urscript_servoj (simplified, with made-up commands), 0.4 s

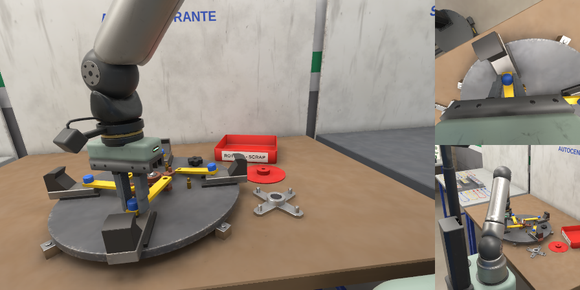R joints -48 40 12 96 -10 45 83, 343 458 79, 0 0 -100, 33 94 0, 22. Torso joints 554. Camera -4 332 287, 95 -8 -30, -9 -99 -5
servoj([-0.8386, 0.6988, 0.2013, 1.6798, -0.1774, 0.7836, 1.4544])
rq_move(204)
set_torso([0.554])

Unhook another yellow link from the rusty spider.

servoj([-0.8398, 0.6869, 0.2017, 1.6786, -0.1764, 0.7961, 1.4547])
rq_move(255)
